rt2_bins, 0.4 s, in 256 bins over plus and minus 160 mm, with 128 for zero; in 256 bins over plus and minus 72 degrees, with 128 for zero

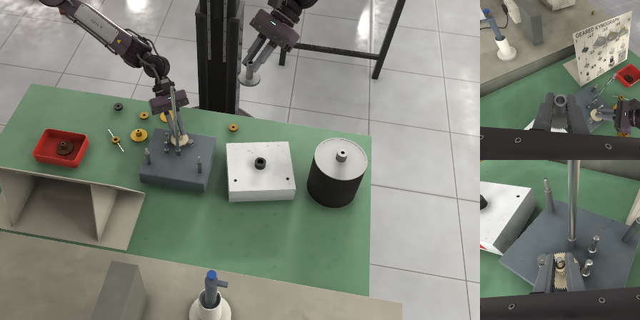R 448 -10 860, 62 45 -64, 58 -82 -1, 13. L 480 200 1209, 62 -45 -64, -59 -81 0, 17. Base. Camera 1376 309 2025, -59 -8 -80, -18 98 4

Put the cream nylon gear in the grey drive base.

0 128 128 125 128 128 128 185 128 128 128 128 128 128 255 128 128 128
